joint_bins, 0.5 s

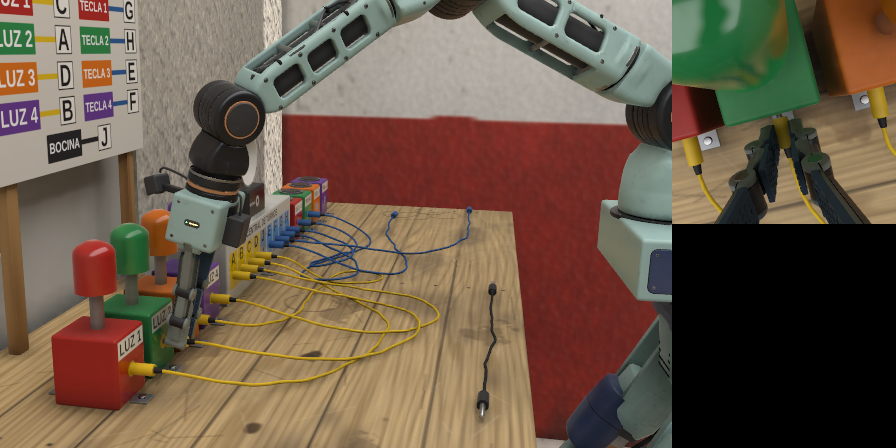R joints -13 57 19 70 -31 46 46, 663 244 857, 24 -1 -97, -6 -100 0, 12. Torso joints 350. Base. Camera 348 1149 1205, 13 -97 -22, -99 -14 1

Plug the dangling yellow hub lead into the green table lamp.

129 128 129 129 129 127 126 0 128 128 128 128
